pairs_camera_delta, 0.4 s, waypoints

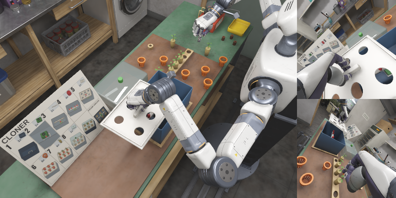R 267 -314 1195, -21 67 71, -79 31 -52, 0, tips 21 44 80, 18 48 125, 6 44 75, -10 40 66, -23 38 59. L -33 36 936, 2 61 79, 83 43 -35, 8, tips 16 -35 124, 24 -59 125, 8 -59 126, -10 -43 56, -22 -42 51. Base. Camera 1022, -1 -57 -82

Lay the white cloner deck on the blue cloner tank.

R: position x=+0 y=+0 z=+0 rotation rx=+0.2 ry=+0.0 rz=+0.6 thumb thumb_x=+1 thumb_y=+0 thumb_z=+0 index index_x=+0 index_y=+0 index_z=+0 middle middle_x=+0 middle_y=+0 middle_z=+1 ring ring_x=+0 ring_y=+0 ring_z=+0 little little_x=+0 little_y=+0 little_z=+0 | L: position x=+65 y=-61 z=+48 rotation rx=-0.5 ry=+1.0 rz=+0.5 grip=-8 thumb thumb_x=+2 thumb_y=-28 thumb_z=-12 index index_x=-3 index_y=+12 index_z=-4 middle middle_x=-2 middle_y=+16 middle_z=-9 ring ring_x=+0 ring_y=+0 ring_z=+0 little little_x=+0 little_y=+0 little_z=+0 | base forward=+0 left=+0 turn_left=+0.0
